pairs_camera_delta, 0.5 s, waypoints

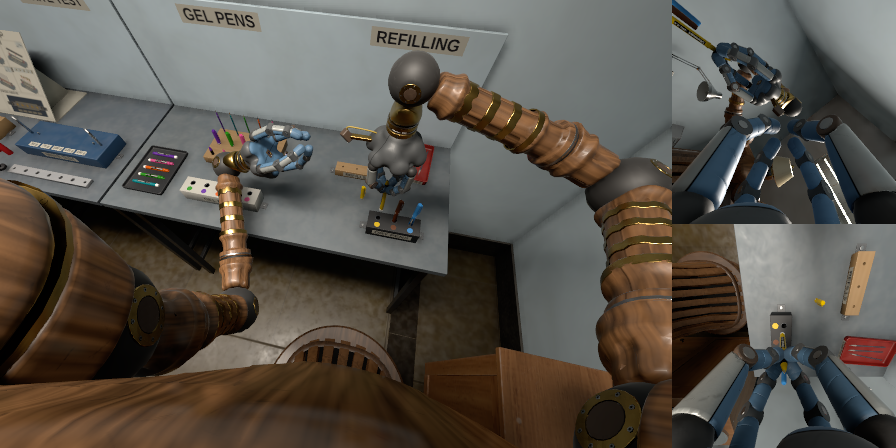R 129 -100 692, 1 48 87, 84 -47 25, 6, tips 0 -13 179, 12 0 179, 0 13 179, -13 -1 178. L -84 -195 656, 84 -8 -53, 22 -85 48, 22, tips 0 21 179, 21 0 179, 0 -21 179, -21 0 179. Camera 772, 0 -48 -88

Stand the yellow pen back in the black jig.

R: position x=+0 y=+34 z=+60 rotation rx=+1.9 ry=-0.8 rz=+0.5 grip=-6 thumb thumb_x=+0 thumb_y=+6 thumb_z=-3 index index_x=-6 index_y=-1 index_z=-3 middle middle_x=+0 middle_y=-6 middle_z=-3 ring ring_x=+6 ring_y=+0 ring_z=-3 | L: position x=+1 y=+0 z=+0 grip=+1 thumb thumb_x=+0 thumb_y=+0 thumb_z=+0 index index_x=+0 index_y=+0 index_z=-1 middle middle_x=+0 middle_y=+0 middle_z=+1 ring ring_x=-1 ring_y=+0 ring_z=+0
